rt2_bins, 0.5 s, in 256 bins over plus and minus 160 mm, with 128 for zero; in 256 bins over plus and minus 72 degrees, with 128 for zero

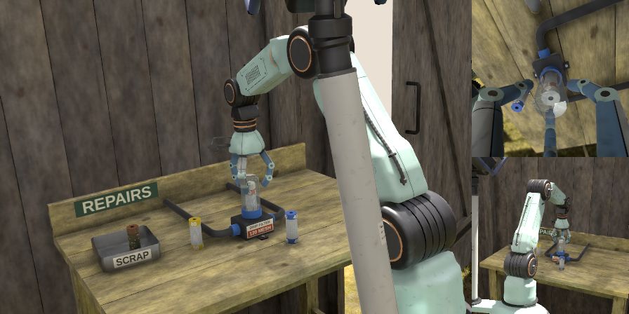R 482 -149 962, -1 0 -100, 44 -90 0, 62, tips 0 -39 146, 33 20 146, -34 19 146. Base. Camera -421 810 1426, 67 -68 -28, -72 -69 -7

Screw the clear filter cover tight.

0 128 128 128 129 127 234 143 128 128 128 128 128 128 128 128 128 128 128 128
